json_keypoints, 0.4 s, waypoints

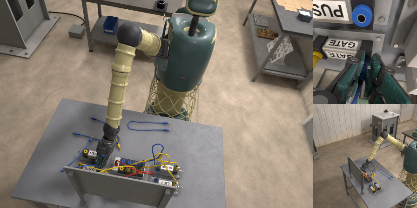R 827 -446 81, 57 -20 -80, 34 94 0, 13. Base. Camera 1301 -244 1299, -61 5 -79, -6 99 11
{"arm": {"points": [758.3, -422.1, 176.3, 820.9, -461.9, 80.5, 832.2, -430.5, 80.6]}, "base": [0.0, 0.0, 0.000]}

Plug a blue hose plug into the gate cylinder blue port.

{"arm": {"points": [759.6, -423.2, 167.4, 821.7, -459.4, 70.4, 830.7, -434.4, 70.5]}}
